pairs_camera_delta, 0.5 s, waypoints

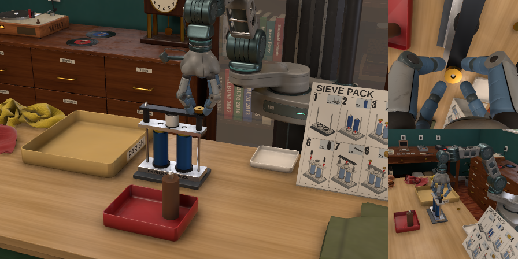R 14 -64 1547, -1 92 39, 77 -24 59, 42, tips 0 -30 157, 31 0 157, 0 30 157, -30 0 157. Base. Camera 777, 1 -92 -39

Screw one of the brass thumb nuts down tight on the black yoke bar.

position x=+0 y=+0 z=+0 rotation rx=+0.1 ry=-1.9 rz=-0.7 grip=-9 thumb thumb_x=+0 thumb_y=+10 thumb_z=+0 index index_x=-10 index_y=+0 index_z=+0 middle middle_x=+0 middle_y=-5 middle_z=+0 ring ring_x=+10 ring_y=+0 ring_z=+0 | base forward=+0 left=+0 turn_left=+0.0
